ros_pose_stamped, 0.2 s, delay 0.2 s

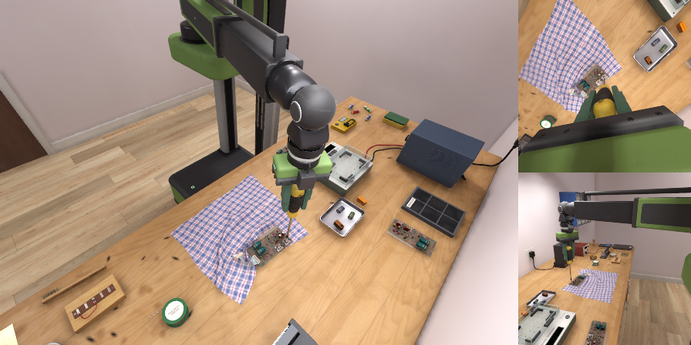R 326 735 177, 0 0 -100, -82 57 0, 33. Camera 654 931 646, -51 -49 -70, -71 70 3
pose: {position: {x: 0.3259, y: 0.7345, z: 0.1773}, orientation: {x: 0.461, y: -0.887, z: 0.001, w: 0.000}}
gripper: {position: 0.0329}

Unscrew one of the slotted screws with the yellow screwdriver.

pose: {position: {x: 0.3261, y: 0.7345, z: 0.1626}, orientation: {x: 0.461, y: -0.887, z: 0.001, w: 0.000}}
gripper: {position: 0.0000}
